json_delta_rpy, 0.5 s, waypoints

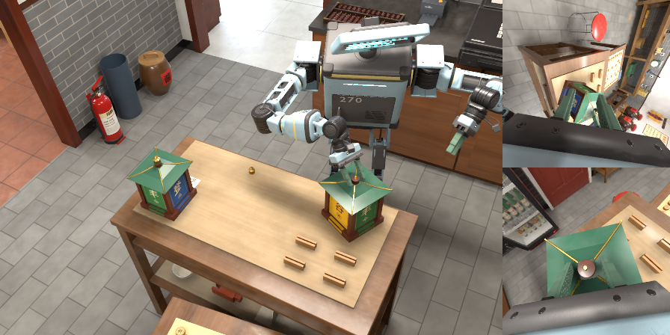R 564 -5 244, 44 43 -78, 70 -72 0, 50. L 482 316 346, 57 -41 -71, 57 -41 71, 40. Base. Camera 1816 -20 1609, -67 -20 -72, -20 98 -9

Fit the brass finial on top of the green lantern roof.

{"right": {"position": {"x": -39.1, "y": -58.9, "z": 40.0}, "rotation": {"roll": -0.1, "pitch": 0.0, "yaw": 0.0}}, "left": {"position": {"x": 0.2, "y": 0.3, "z": 0.1}}, "base": {"forward": 0.2, "left": -0.4, "turn_left": 0.0}}
